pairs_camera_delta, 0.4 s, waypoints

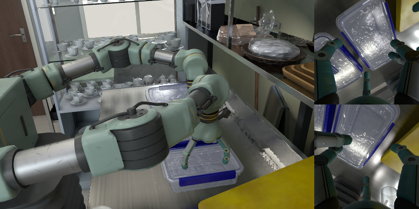R 137 151 814, 2 79 61, 15 60 -78, 124, tips 0 -70 147, 61 35 147, -60 35 146. L 146 93 930, 9 98 20, 14 19 -97, 124, tips 0 70 147, 61 -35 147, -60 -35 146. Base. Camera 645, -5 -90 -43

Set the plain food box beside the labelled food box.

R: position x=-93 y=-37 z=-57 rotation rx=+0.0 ry=-0.1 rz=+0.0 grip=-1 thumb thumb_x=+0 thumb_y=+0 thumb_z=+0 index index_x=+0 index_y=-1 index_z=+0 middle middle_x=+0 middle_y=+0 middle_z=+0 | L: position x=-100 y=-55 z=-18 rotation rx=+0.0 ry=+0.0 rz=+0.1 grip=-1 thumb thumb_x=+0 thumb_y=+0 thumb_z=+0 index index_x=+0 index_y=+0 index_z=+0 middle middle_x=+0 middle_y=+0 middle_z=+0 | base forward=+0 left=+0 turn_left=+0.0
